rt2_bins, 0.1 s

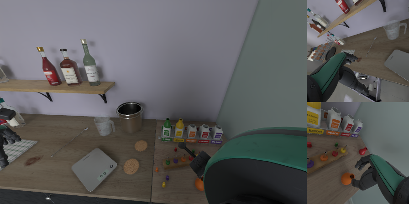R 170 -420 105, 0 -1 -100, -3 -100 1, 37, tips 15 21 124, 24 73 125, 6 73 125, -10 41 66, -21 39 60. L 570 207 322, 0 0 -100, -100 0 0, 96, tips 15 12 123, 21 -106 124, 4 -106 125, -13 -107 122, -28 -104 102. Base. Head -36 29. Camera 74 -53 656, 71 -51 -48, -58 -81 0

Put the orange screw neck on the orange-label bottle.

0 128 128 123 130 127 130 155 128 128 128 128 128 128 128 128 128 128 128 128 128 128 128 128 128 128 128 128 128 0 128 128 128 128 128 128 128 128 128 128 128 128 128 128 128 128 128 128 128 128
